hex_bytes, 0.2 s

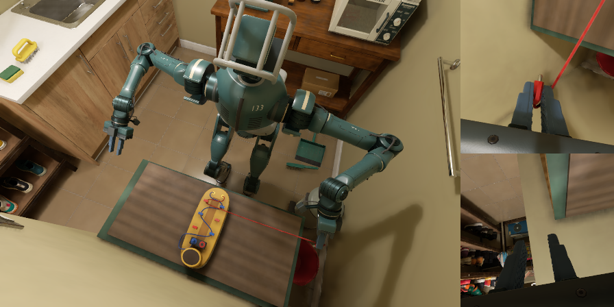R -479 867 434, -28 67 -69, 93 1 -38, 28. L 326 784 54, -3 75 -67, 38 63 68, 11. Base. Camera 1040, 3 90 44, 100 -3 0

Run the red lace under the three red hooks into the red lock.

800800800800800800BED800800800800800800FFF800800800
